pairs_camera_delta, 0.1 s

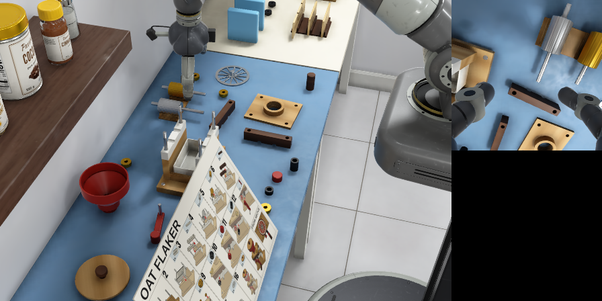R -94 -182 1603, -3 74 67, 1 -67 74, 75, tips 0 -50 176, 30 121 160, 0 48 178, -30 125 157. Base. Camera 1098, -1 -74 -67

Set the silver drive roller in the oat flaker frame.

position x=-12 y=-2 z=+17 rotation rx=-0.6 ry=+14.0 rz=+12.4 grip=+1 thumb thumb_x=+0 thumb_y=+0 thumb_z=+0 index index_x=+0 index_y=+5 index_z=-4 middle middle_x=+0 middle_y=+1 middle_z=+0 ring ring_x=+0 ring_y=+0 ring_z=+0 | base forward=+0 left=+0 turn_left=+0.0
